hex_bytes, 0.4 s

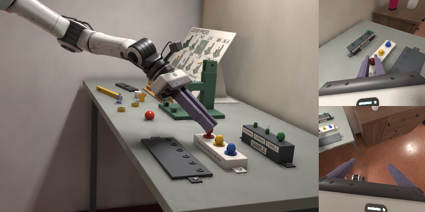R -236 6 432, 43 90 -4, -18 4 -98, 128. L 141 268 936, 70 63 -34, -44 0 -90, 19. Base. Camera 325, 1 24 97, 100 -6 0

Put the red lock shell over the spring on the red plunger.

8008008008008008000007CA7FF82B800800800E3E800800800
